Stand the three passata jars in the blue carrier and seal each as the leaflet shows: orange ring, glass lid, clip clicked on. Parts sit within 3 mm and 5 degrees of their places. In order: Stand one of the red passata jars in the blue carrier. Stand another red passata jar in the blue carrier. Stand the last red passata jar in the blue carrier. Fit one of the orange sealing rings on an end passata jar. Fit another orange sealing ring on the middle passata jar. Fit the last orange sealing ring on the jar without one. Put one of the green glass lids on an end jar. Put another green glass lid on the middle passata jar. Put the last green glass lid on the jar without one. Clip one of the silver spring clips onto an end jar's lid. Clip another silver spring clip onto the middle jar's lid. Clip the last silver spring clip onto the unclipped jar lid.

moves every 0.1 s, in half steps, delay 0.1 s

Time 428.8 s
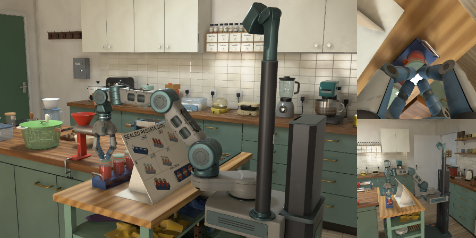C509 R417603647499600500417499556009t500486658i518500655m500514657r481500655e484538619

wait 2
R500514500t500508496i492500497m500489494r508500497
R500502502t500509496i490500496m500487493r510500496
R500496502
R500490500
R500490500m500487493
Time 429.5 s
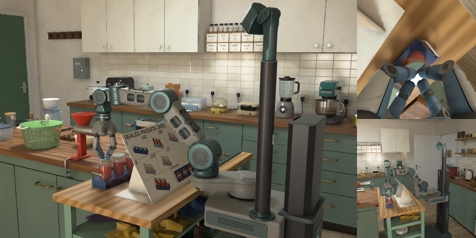C509 R418603647500600500417500556009t500487657i518500655m500514657r482500655e484539619

R500492500
hold
hold
R500500500
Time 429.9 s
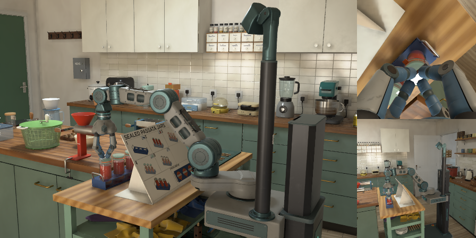C509 R417602647500600500417500556009t500487657i518500656m500514657r482500656e484539619

R500504500t500507496i493500497m500490495r507500497
R502504500t500502499i498500499m500497499r502500499
R502500500t500499500i501500500m500501500r499500500
Rt500497500i503500500m500503500r497500500
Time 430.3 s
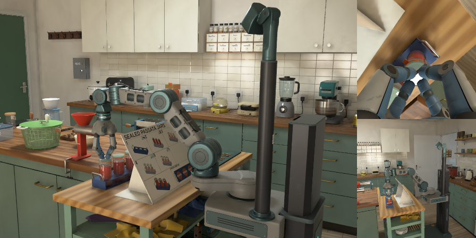C509 R417603647500600500417500556009t500486657i518500656m500515657r482500656e484539619

Rt500495500i505500500m500505500r495500500
Rt500490500i508500501m500508500r492500501
Rt500493500i505500501m500506500r495500501
Ri500500501r499500501
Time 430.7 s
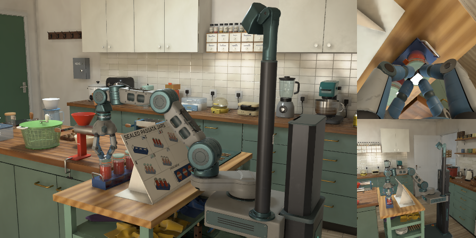C509 R418602647500600500417500556020t500481658i523500656m500520657r477500656e484539619

Rr502500501
hold
hold
hold
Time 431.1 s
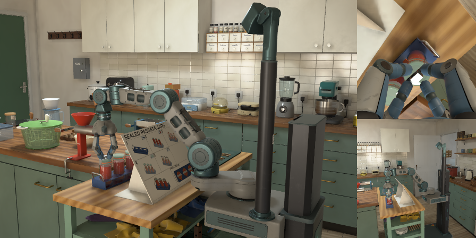C509 R418602647500600500417500556028t500476658i523500657m500523657r476500657e484539619

hold
R504490499500500502500
R510476502503498505500t500496500i504500500m500504500r496500500
R516458514507498514500
R517444524512498521500
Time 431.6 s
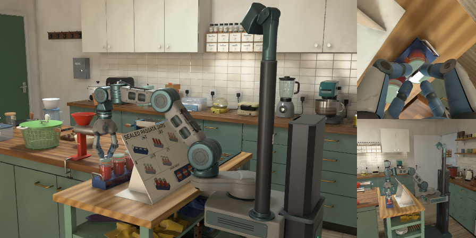C509 R418600648498600501417498556029t500476658i524500657m500524657r476500658e486537618

R519424537517500528500
R519408545518498528500
R521396547517496524500
R522390552514498519500
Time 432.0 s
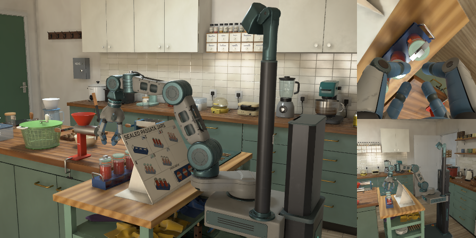C509 R421587653482598510418479554035t500472658i527500657m500527657r473500658e499529614

R523388554513498515500
R525390556514496513500
R528406559515496517500
R532424562517496526500
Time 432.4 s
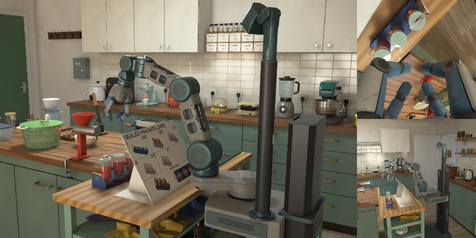C509 R426560666467592521421461548035t500472658i527500657m500527657r473500658e505526617

R531452558518498532500
R523476546518498532500
R514494530513496525500
R512500521507498516500
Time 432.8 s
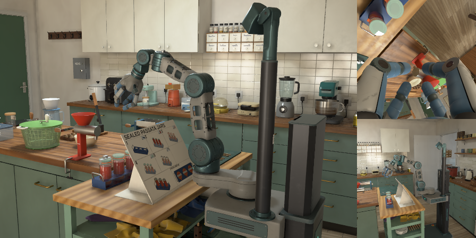C509 R432548679449580532431439539035t500472658i527500657m500527657r473500658e520523619

R508502512503500507500
R502502502502500502500
hold
hold
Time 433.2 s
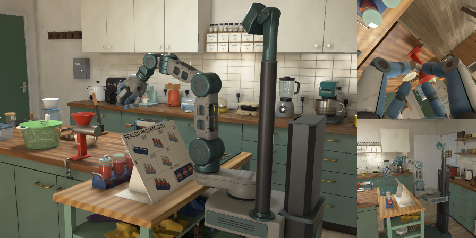C509 R434548682443574535435433537035t500472658i527500657m500527657r473500658e526522618

B499500501
B494500507
B483500520
B471499535
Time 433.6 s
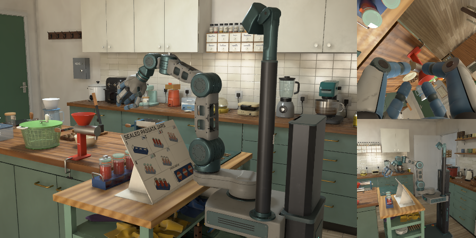C509 R433549680443574534435433536035t500472658i527500657m500527657r473500658e526522617

R504496493 B460498548
B452497558
R500498498 B445497564
B441496568
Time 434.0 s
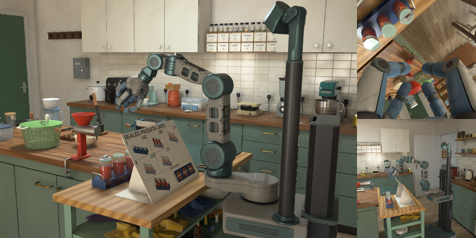C509 R437549651438574526430433526035t500472658i527500657m500527657r473500658e538522601

B439496570
B440496569
B443497564
B449497558
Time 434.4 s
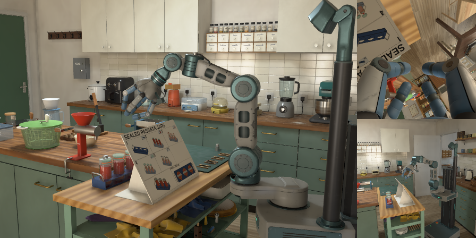C509 R453548607434574512427433511035t500472658i527500657m500527657r473500658e562522581

B458498549
R498502502 B468499536
B479499522
R497502505 B491499510
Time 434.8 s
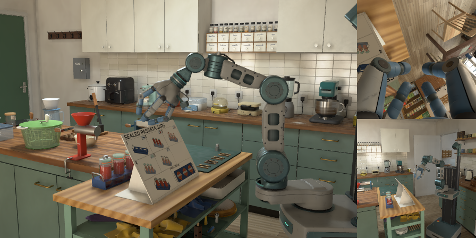C509 R470548579433574502426433499035t500472658i527500657m500527657r473500658e581522570

B499500498
B501500489
R500500502 B500500480
B500500472
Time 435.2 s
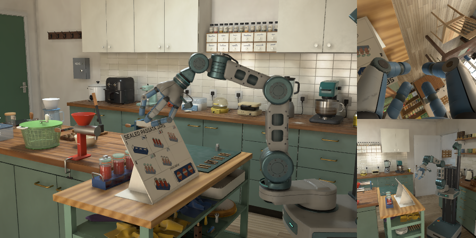C509 R471549579433574501426433499035t500472658i527500657m500527657r473500658e583522570

R502500502 B500500464
R499502504 B501500457
B501500450
B500500443
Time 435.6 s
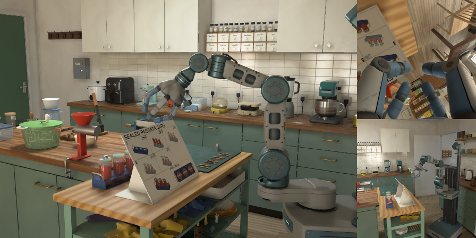C509 R473548598434574509426433507035t500472658i527500657m500527657r473500658e583522577

R500500502 B499500437
B500500432
B500500428
B500500425
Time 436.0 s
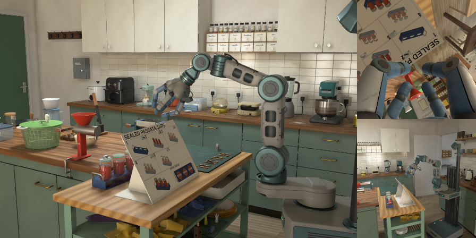C509 R481548630436574521429433521035t500472658i527500657m500527657r473500658e584522588

R502498500 B500500422
B500500420
B500500419
B500500420
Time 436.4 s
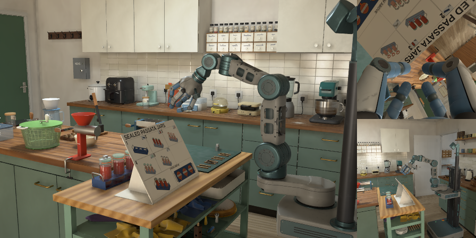C509 R498548667443574536436433537035t500472658i527500657m500527657r473500658e589522601

B500500421
B500500423
B500499425
B500499429
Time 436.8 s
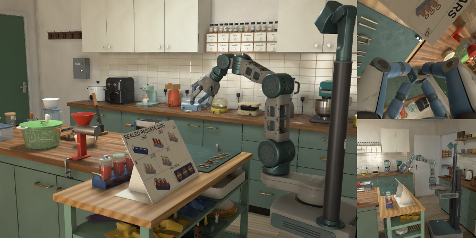C509 R524548699454574548447433552035t500472658i527500657m500527657r473500658e597522614

B500499434
B500499440
B500499445
R498500500 B499499452
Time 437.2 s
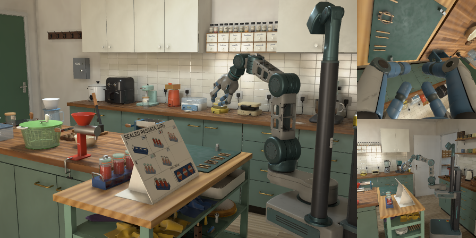C509 R552548721464574557459433562035t500472658i527500657m500527657r473500658e605522622

B499499459
R498500498 B500499467
B500499475
R498500500 B500499484
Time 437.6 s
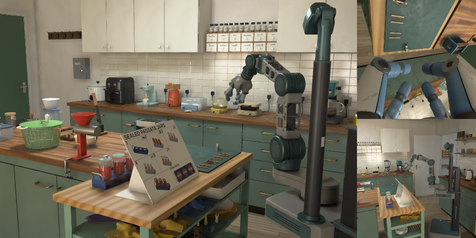C509 R570548730472574561466433566035t500472658i527500657m500527657r473500658e612522626

B500499492
hold
R498500500
hold
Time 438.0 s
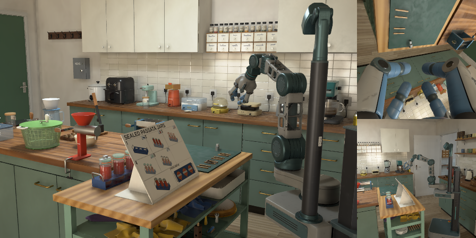C509 R576548733474574562469433568035t500472658i527500657m500527657r473500658e613522627

hold
hold
B501500501
B506500508
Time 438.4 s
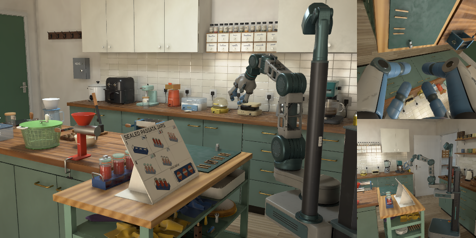C509 R576548733474574562469433568035t500472658i527500657m500527657r473500658e613522627

B515500520
R497502503 B525501536
R495502503 B533502551
R494500499 B541503562
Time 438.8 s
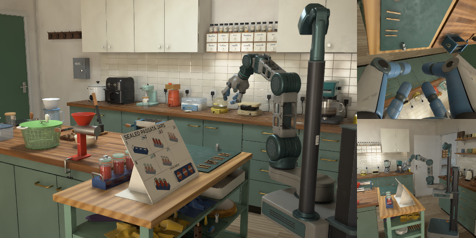C509 R563548736470574560465433566035t500472658i527500657m500527657r473500658e608522632

R497500497 B547504569
B552504575
B555505577
R498500500 B556505578
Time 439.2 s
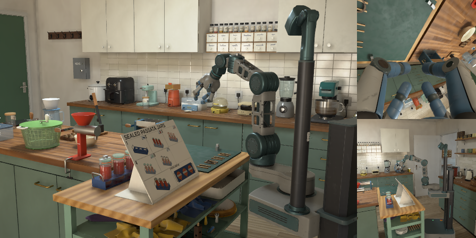C509 R522548735459574553453433557035t500472658i527500657m500527657r473500658e589522642

B556505575
B553505570
B548504563
R502498498 B542504553
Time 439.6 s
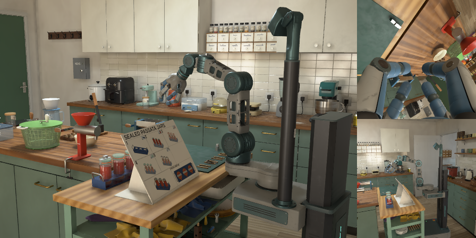C509 R477549725448574542441433545035t500472658i527500657m500527657r473500658e563522649

B535503543
B526502531
R504498501 B516502517
B506502506
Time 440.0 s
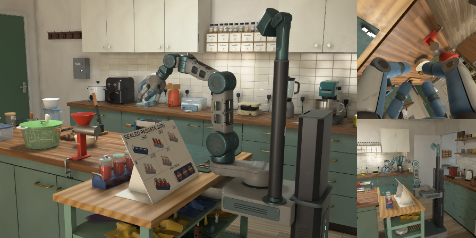C509 R453549716443574535435433537035t500472658i527500657m500527657r473500658e546522651

R505498503
hold
hold
hold
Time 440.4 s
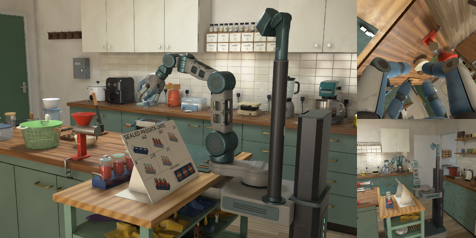C509 R453548717443574535436433537035t500472658i527500657m500527657r473500658e545522652

hold
hold
hold
hold
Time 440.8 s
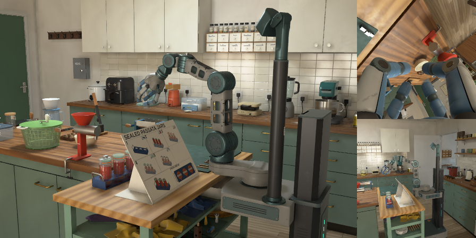C509 R453548716443574535435433537035t500472658i527500657m500527657r473500658e545522652

hold
R501504504497500495500 B500500500
R502512511492502490500
R504524521485502483500
R506536528481504475500
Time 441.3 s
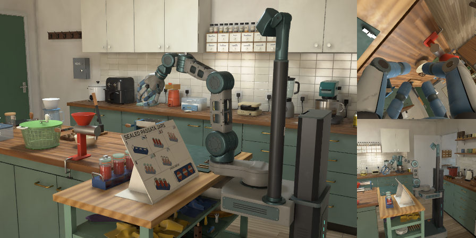C509 R453549717446577533433436539035t500472658i527500657m500527657r473500658e543522654

R510560539480506471500
R509582543482506472500
R510598541484508478500
R512606539489508485500
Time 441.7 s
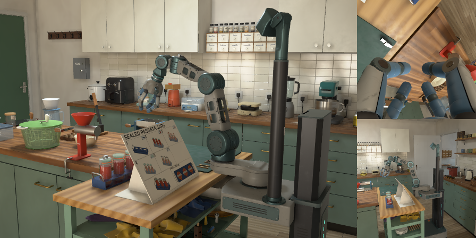C509 R456562724463590523424457549035t500472658i527500657m500527657r473500658e534525668

R512610537490508488500
R512610539490508488500
R512604541487508483500
R514596542485508476500
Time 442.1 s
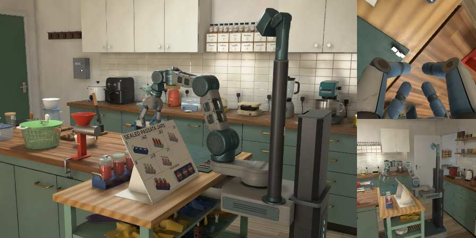C509 R459586732474595516424470557035t500472658i527500657m500527657r473500658e529528674

R510590539483506474500
R507588534483506474500
R505578524486504479500
R503568515491502486500
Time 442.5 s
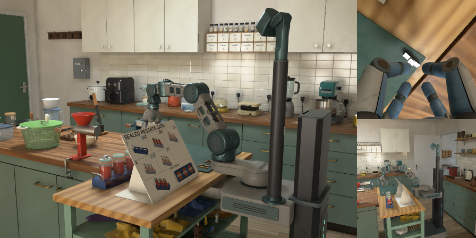C509 R462606740493600505423492564035t500472658i527500657m500527657r473500658e518539687

R502550509
R501534504498500498500
R500518500
R500506500
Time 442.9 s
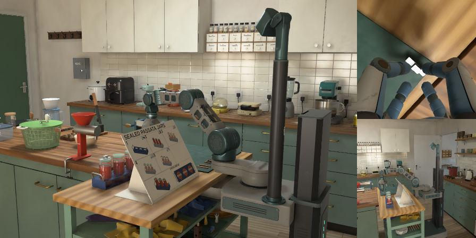C509 R463617742500600500424500565035t500472658i527500657m500527657r473500658e514546692

hold
hold
R500508502502500500500t500505500i496500500m500496500r504500500
R500518502t500503499i496500499m500495499r505500499
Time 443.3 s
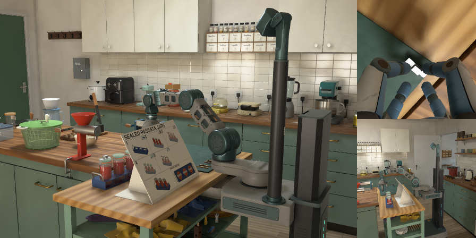C509 R463618742500600500423500564035t500472658i527500657m500527657r473500658e514546692

R500528502t500504500i496500500m500496500r504500500
R500532502t500503499i497500499m500496499r504500499
R500526500t500499500i501500500m500501500r499500500
R500518500t500503499i496500499m500496499r505500499
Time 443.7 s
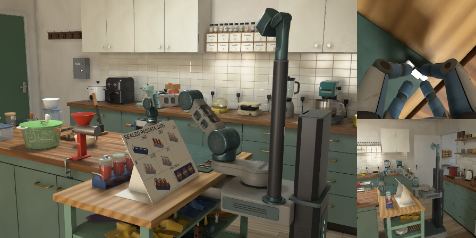C509 R462624743500600500423500564027t500477657i523500657m500523657r477500657e513546693

R500508500t500500501i500500501m500501501r499500501
Ri500500501
hold
Rt500505500i496500500m500496500r505500500
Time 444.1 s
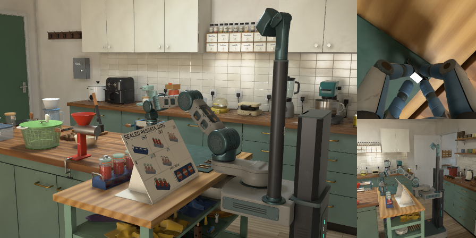C509 R462626743500600500423500564025t500478657i522500657m500522657r478500658e513547693

Rm500495500
Rt500505500i495500500m500495500
Rt500505500i496500500m500498500r505500500
Rt500500499i496500500m500500499r505500500
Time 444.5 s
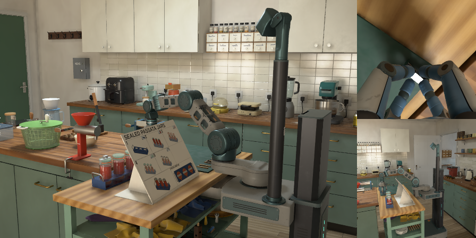C509 R462626743500600500423500564018t500482658i518500657m500520658r482500657e513547693

Rt500500499i495500500m500500499r505500500
Ri495500500r505500500
Rt500503500i498500499m500496499r503500499
Rt500506498i494500496m500491497r507500496
Ri493500495m500491496r508500494
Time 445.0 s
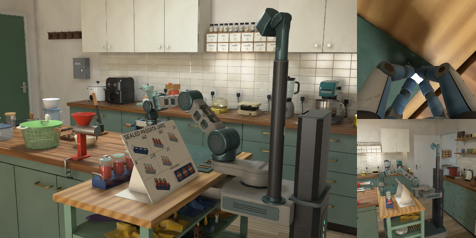C509 R462626743500600500423500564018t500483658i516500658m500520658r486500658e513547693

Rr508500495
Rr507500496
hold
Rt500505498i494500497
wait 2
R500482500
R500466500
